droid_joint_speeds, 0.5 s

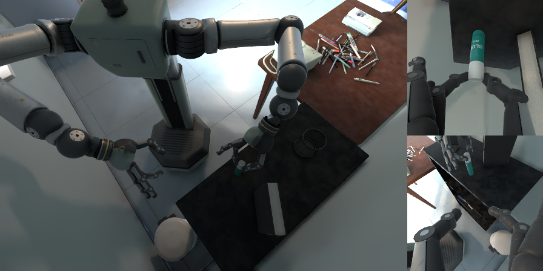R joints 123 16 -118 99 -10 26 -163, 507 184 186, -3 78 -63, 100 4 -1, 46, tips 0 -33 145, 23 103 129, 0 31 147, -23 103 129. L joints 100 104 -85 118 -61 20 -14, 475 443 119, 57 -42 -70, 59 81 0, 15, tips 0 18 144, 23 -86 142, 0 -15 145, -23 -79 144. Torso joints 809. Camera 667 372 793, -39 -9 -92, -10 99 -6

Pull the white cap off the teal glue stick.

[-0.40, -0.46, -0.06, -0.58, 0.13, 0.03, -0.18, 0.63, 0.000, 0.000, 0.000, 0.000, 0.000, 0.000, 0.000, 0.000, 0.000, 0.000, 0.000, 0.000, -0.11, -0.54, 0.02, -0.32, -0.04, 0.29, -0.38, 1.00, 0.000, 0.000, 0.000, 0.000, 0.000, 0.000, 0.000, 0.000, 0.000, 0.000, 0.000, 0.000, 0.000]
